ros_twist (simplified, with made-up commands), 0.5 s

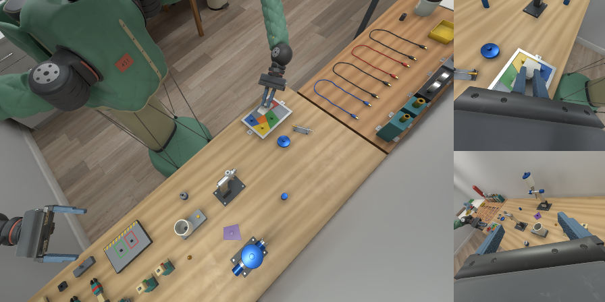R 389 -595 350, 87 36 -33, 28 -92 -27, 110. L 651 137 101, 0 -80 -61, -100 4 -5, 14. Base. Camera 829 -409 911, -27 31 -91, 90 43 -12

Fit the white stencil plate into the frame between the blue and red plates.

right_twist: {linear: {x: 0.001, y: 0.000, z: 0.000}, angular: {x: 0.00, y: 0.00, z: 0.00}}
right_gripper: {position: 0.110}
left_twist: {linear: {x: -0.047, y: 0.013, z: -0.100}, angular: {x: -0.01, y: -0.02, z: -0.39}}
left_gripper: {position: 0.000}
cmd_vel: {linear: {x: 0.000, y: 0.000}, angular: {z: 0.000}}
